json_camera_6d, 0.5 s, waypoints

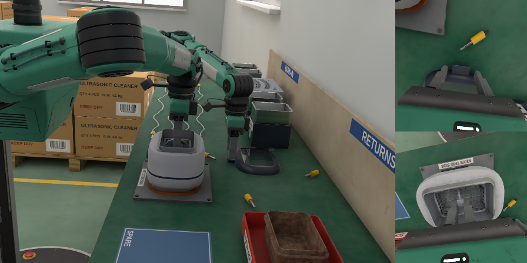R -54 24 1093, -8 94 34, -1 -34 94, 13. L 105 59 1283, -7 94 33, -1 -33 94, 62. Base. Camera 504, 7 -94 -33
{"right": {"position": [-0.054, 0.024, 1.093], "rotation": [-0.996, -0.077, -0.038, -0.010, -0.338, 0.941], "gripper": 0.013}, "left": {"position": [0.105, 0.059, 1.283], "rotation": [-0.997, -0.064, -0.033, -0.010, -0.335, 0.942], "gripper": 0.062}, "base": [0.000, 0.000, 0.000]}

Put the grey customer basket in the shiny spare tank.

{"right": {"position": [-0.054, 0.024, 1.093], "rotation": [-0.996, -0.078, -0.036, -0.008, -0.341, 0.940], "gripper": 0.000}, "left": {"position": [0.103, 0.080, 1.290], "rotation": [-0.997, -0.061, -0.039, -0.017, -0.335, 0.942], "gripper": 0.062}, "base": [0.000, 0.000, 0.000]}
